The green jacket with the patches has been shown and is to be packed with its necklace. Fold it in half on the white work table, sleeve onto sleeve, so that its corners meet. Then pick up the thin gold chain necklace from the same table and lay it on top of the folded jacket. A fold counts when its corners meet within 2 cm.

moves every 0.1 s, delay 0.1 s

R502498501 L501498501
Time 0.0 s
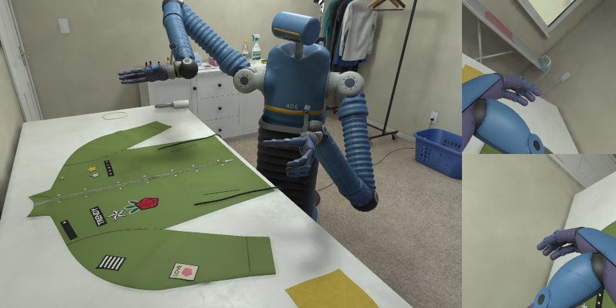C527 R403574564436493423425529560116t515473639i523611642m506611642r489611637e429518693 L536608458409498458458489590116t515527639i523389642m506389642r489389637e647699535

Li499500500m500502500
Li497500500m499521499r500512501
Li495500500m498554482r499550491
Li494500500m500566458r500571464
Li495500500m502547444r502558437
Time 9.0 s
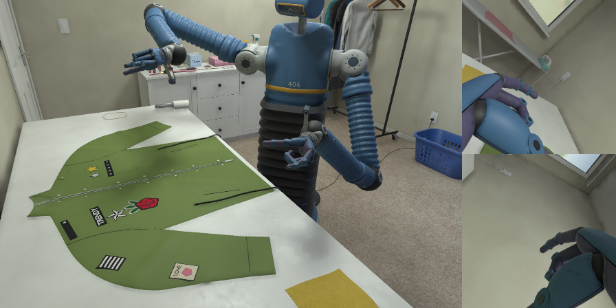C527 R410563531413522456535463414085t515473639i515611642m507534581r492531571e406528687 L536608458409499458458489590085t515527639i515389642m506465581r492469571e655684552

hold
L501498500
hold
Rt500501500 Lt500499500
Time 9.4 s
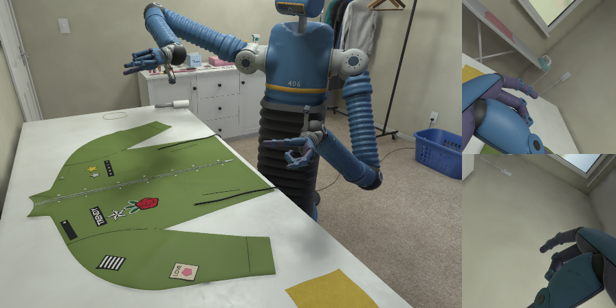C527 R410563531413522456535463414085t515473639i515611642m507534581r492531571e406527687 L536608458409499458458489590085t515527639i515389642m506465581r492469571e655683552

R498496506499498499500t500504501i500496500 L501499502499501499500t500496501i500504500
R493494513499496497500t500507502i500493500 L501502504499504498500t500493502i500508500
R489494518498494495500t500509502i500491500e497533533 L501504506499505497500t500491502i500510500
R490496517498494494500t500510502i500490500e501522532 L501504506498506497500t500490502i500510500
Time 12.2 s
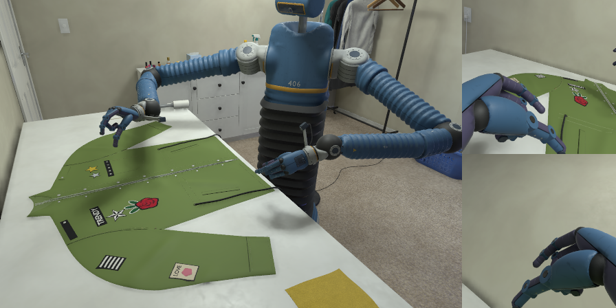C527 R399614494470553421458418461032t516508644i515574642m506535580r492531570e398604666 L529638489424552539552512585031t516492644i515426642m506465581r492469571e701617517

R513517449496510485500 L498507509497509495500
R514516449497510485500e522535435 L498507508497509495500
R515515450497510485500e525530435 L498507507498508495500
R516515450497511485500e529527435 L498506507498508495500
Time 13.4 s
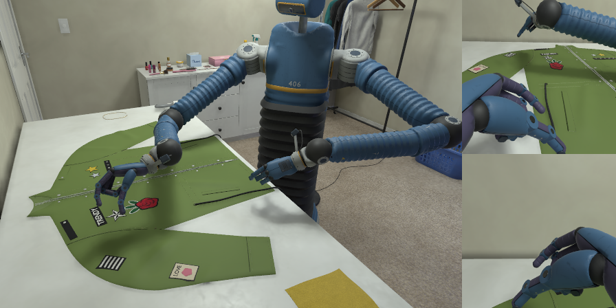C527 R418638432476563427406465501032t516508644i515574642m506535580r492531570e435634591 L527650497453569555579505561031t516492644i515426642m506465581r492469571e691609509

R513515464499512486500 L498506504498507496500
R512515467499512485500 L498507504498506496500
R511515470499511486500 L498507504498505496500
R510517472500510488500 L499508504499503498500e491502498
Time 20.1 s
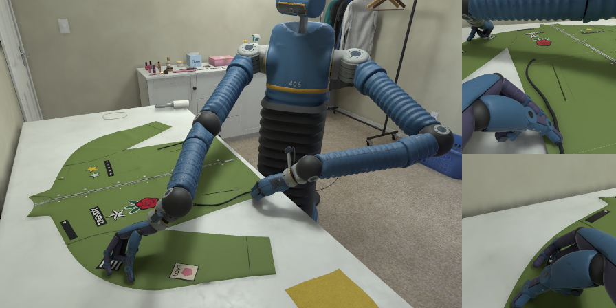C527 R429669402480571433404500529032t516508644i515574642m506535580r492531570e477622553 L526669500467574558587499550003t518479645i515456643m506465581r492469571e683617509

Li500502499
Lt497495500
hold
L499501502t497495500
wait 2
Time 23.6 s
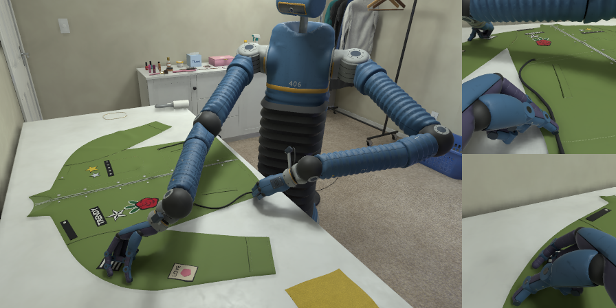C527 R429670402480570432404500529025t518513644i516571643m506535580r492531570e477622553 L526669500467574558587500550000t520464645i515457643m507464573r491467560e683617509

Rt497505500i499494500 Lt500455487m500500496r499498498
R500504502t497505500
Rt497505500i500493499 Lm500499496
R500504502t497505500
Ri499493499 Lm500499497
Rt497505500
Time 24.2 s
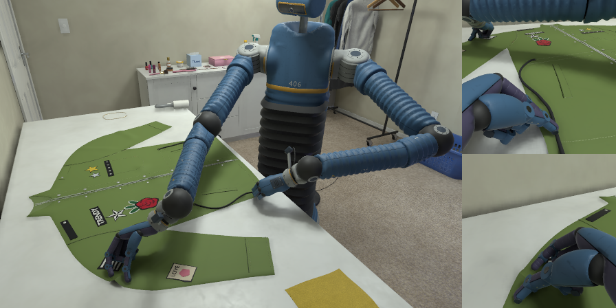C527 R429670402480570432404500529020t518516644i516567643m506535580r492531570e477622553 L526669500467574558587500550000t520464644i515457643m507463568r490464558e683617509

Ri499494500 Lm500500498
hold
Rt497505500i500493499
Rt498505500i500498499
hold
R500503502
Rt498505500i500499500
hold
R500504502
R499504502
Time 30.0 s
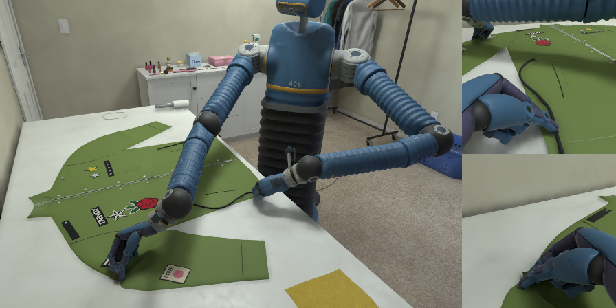C527 R429670402480570432404501529000t519534645i516550638m507537567r490536558e477622553 L526669500467574558587500550000t520464644i515457643m507463567r490464558e683617509

hold
hold
hold
hold
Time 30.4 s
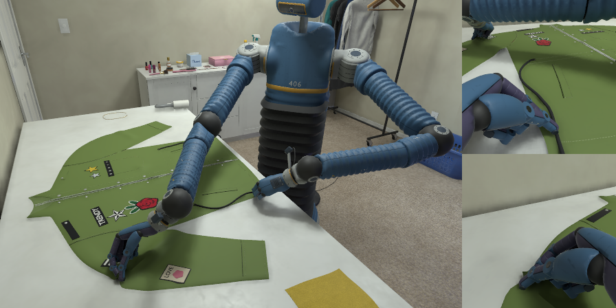C527 R429670402480570432404501529000t519534645i516550638m507537567r490536558e477622553 L526669500467574558587500550000t520464644i515457643m507463567r490464558e683617509

hold
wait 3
L499496501
L499493501t500456488i509540470
L496490499t498472495i506526482m500501502r501501503
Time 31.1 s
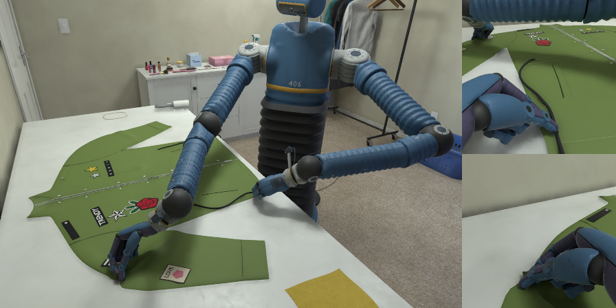C527 R429670402480570432404501529000t519534645i516550638m507537567r490536558e477622553 L526669500467574558587500550000t520464644i515457643m507463567r490464558e683617509

L494490497500499500500t496503501i501495496m500504506r501502506
L492492496t495524500i500472500m500502511r501505509
L491495495t496526500i499471501m500500507r500503509
L491497495t497521499i499478502m500499505r500501506
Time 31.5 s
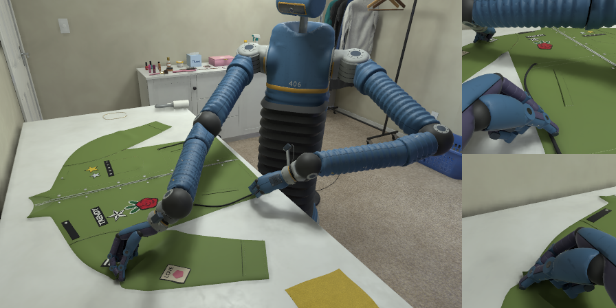C527 R429670402480570432404501529000t519534645i516550638m507537567r490536558e477622553 L524666499466574558586500551000t518471645i516448641m507466573r492468564e682616508

L493498496i500493500m500500503
L495498499m500500503
hold
L499499501m500500503
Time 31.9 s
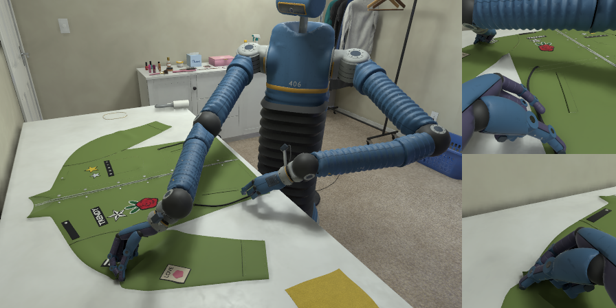C527 R429670402480570432404501529000t519534645i516550638m507537567r490536558e477622554 L522665497466574558586500551030t516491644i515426642m506466578r492469570e679616507

hold
L500499501
hold
hold
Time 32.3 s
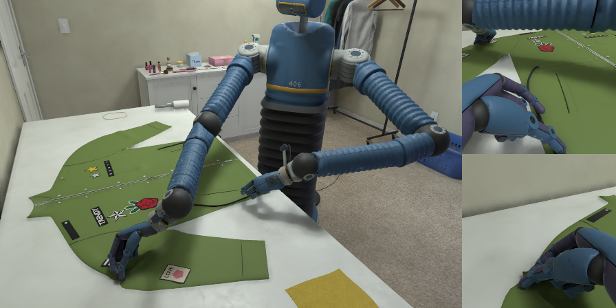C527 R429670402480570432404501529000t519534645i516550638m507537567r490536558e477622554 L521665497466574558586500551031t516492644i515426642m506466579r492469570e679616507

hold
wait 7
L498499503
L496499505500499500500
L494501508499498500500
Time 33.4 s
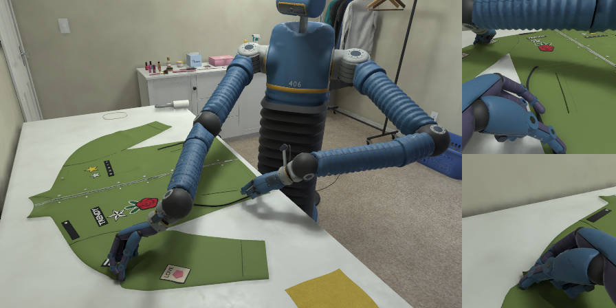C527 R429670402480570432404501529000t519534645i516550638m507537567r490536558e477622554 L521665497466574558586500551031t516492644i515426642m506466579r492469570e678616507

L493503509499497500500
L494505508
L496506505500498501500e497502500
L498506503e498502500
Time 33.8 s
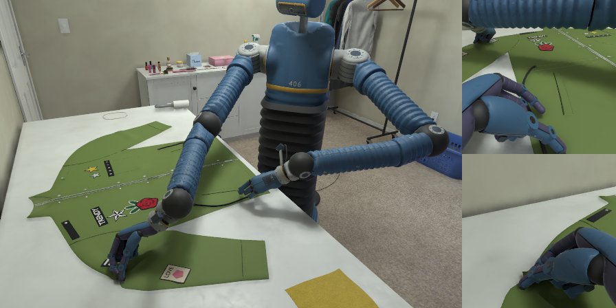C527 R429670402480570432404501529000t519534645i516550638m507537567r490536558e477622554 L519667500464574556584500554031t516492644i515426642m506466579r492469570e678616507

L499504502500499500500e498503500
Le498505501
hold
Lt499499500
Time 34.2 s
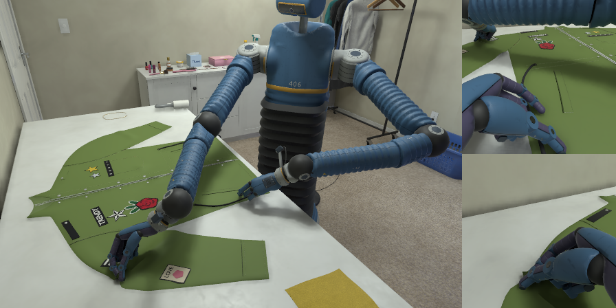C527 R429670402480570432404501529000t519534645i516550638m507537567r490536558e477623554 L518669500463574556584501555031t516492644i515426642m506466579r492469570e678617507

hold
Lt498499500
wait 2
L500500501
L500501501t498499499
hold
L499501501
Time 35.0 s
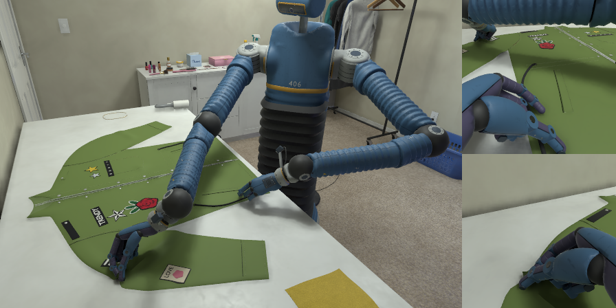C527 R429670402480570432404501529000t519534645i516550638m507537567r490536558e477622553 L519669500463574556584500555030t516491644i515426642m506466579r492469570e678617507

Lt497500500
L499501501
Lt496500499
hold
L500502501
Lt498498500i500502500
Lt499495500i500505500
hold
L499501501t498495500i499505500
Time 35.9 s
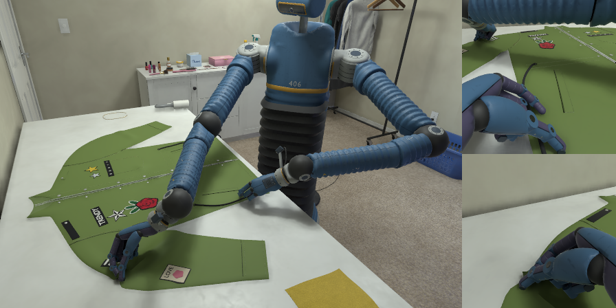C527 R429670402480570432404501529000t519534645i516550638m507537567r490536558e477622553 L519669500463574556584500555027t517489644i515429642m506466580r492469570e677617507

Lt498495500i500505500
Lt498495500i500505500
L500502502t498495500i500505500
Lt498495500i500506500
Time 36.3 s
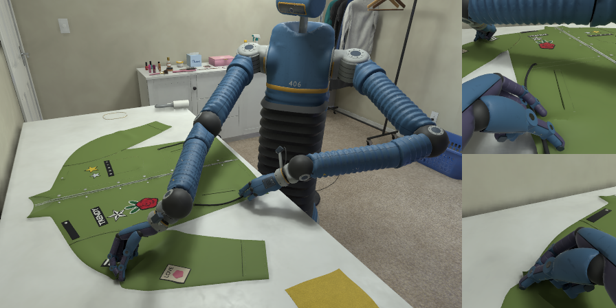C527 R429670402480570432404501529000t519534645i516550638m507537567r490536558e477622553 L518669500463574556584501555021t517485644i515433643m506465580r492469570e677617507

Lt498495500
Li500507499
Lt497495500i499502499
Lt497495500
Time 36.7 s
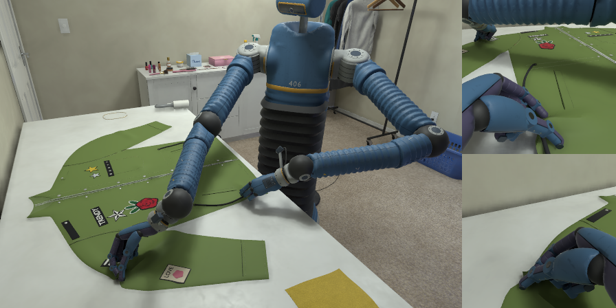C527 R429670402480570432404501529000t519534645i516550638m507537567r490536558e477622553 L518669500463574556584501555016t517483644i516438643m506465580r492469570e678617507

hold
L499501501t498495500
hold
L499502501t498495500
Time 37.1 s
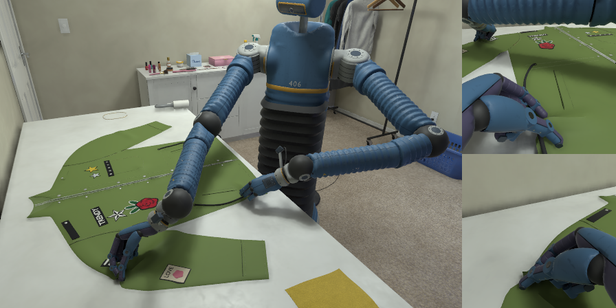C527 R429670402480570432404501529000t519534645i516550638m507537567r490536558e477622553 L518669500463574556584501555015t517481645i515437642m506465580r492469570e678617507

Lt498495500
hold
L500501501t498495500
hold
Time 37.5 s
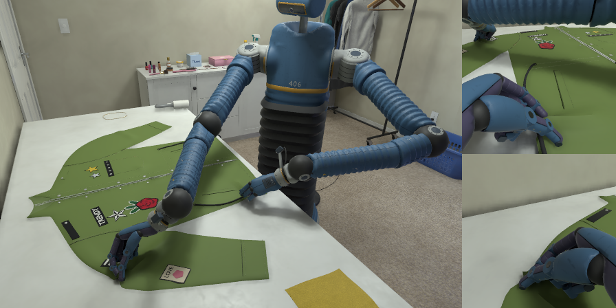C527 R429670402480570432404501529000t519534645i516550638m507537567r490536558e477622553 L518669500463574556584501555014t517480645i515437642m506465580r492469570e677617507

L500502501t497495500
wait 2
Lt498495500
hold
L499501501
hold
L499502501t498495500
hold
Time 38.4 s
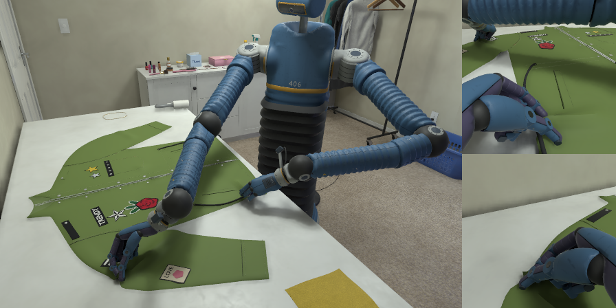C527 R429670402480570432404501529000t519534645i516550638m507537567r490536558e477622553 L518669500463574556584501555011t517478645i515437642m506465580r492469570e677617507

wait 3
L500501501t498491500i501508498m501500500
Lt499473499i502524491m501500497r500499497
Lt501455493i505537481m500500496r500500496
L499502501t501454489i505536479m500500496r500500496
Lt501457488i506535480m500500496r500499496
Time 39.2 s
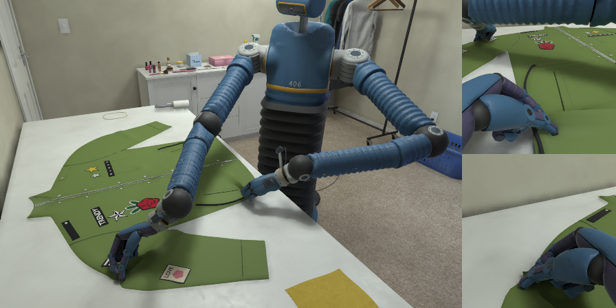C527 R429670402480570432404501529000t519534645i516550638m507537567r490536558e477622553 L518669500463574556584501555000t518464645i515446640m506464578r492468567e677617507

Lt501458488i506536480m500500496r500499496
Lt501459488i505538479m500500496r500499497
L500502503t502459488i507541477m500500496r500499497
Lm500500496r500499497
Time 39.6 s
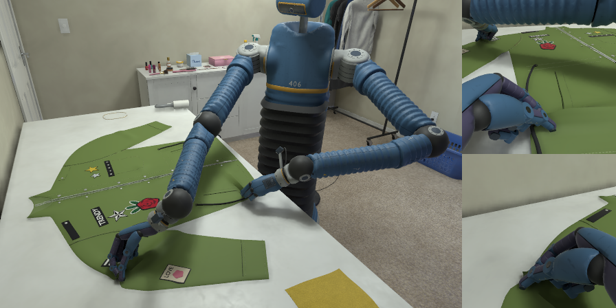C527 R429670402480570432404500529000t519534645i516550638m507537567r490536558e477622553 L518669500462574555583501555000t517459644i515442641m506463574r492467562e678617507

Lr500499497
Lt502462487m501500496r499499498
Lr499498498
Lm500500496
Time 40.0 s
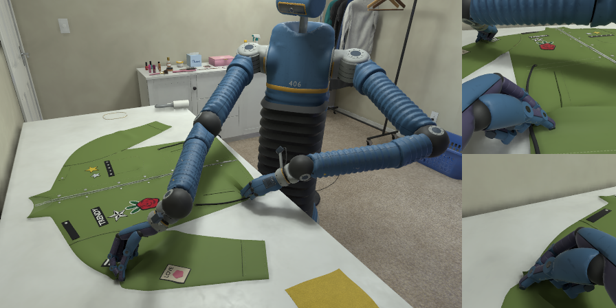C527 R429670402480570432404501529000t519534645i516550638m507537567r490536558e477622553 L519669500462574555583502555000t518457644i514441640m507463571r491465559e678617507

Lt502462488i508545477m500500496
Lt502461488
Li508545476m500500497
hold
hold
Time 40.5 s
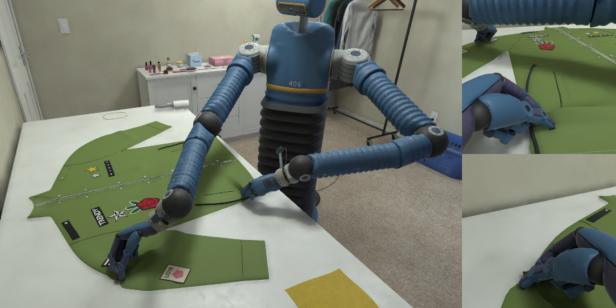C527 R429670402480570432404501529000t519534645i516550638m507537567r490536558e477622553 L518669500462574556584501555000t518457644i514441641m506463568r491464558e678617507

hold
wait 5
Re504489494
Re500485494
Re500485494
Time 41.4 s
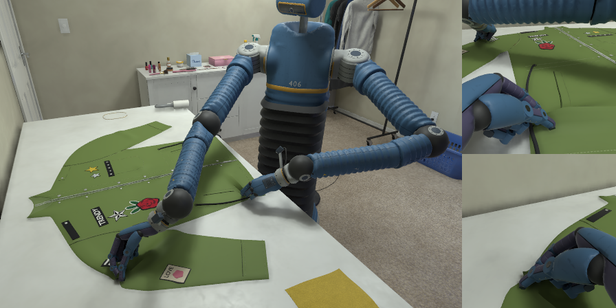C527 R429670402480570432404500529000t519534645i516551638m507537567r490536558e477621553 L518669500463574556584501555000t518456644i514441641m506463567r491464558e678617507

Re502486494
Re504486493
Re505486493
Re506486493
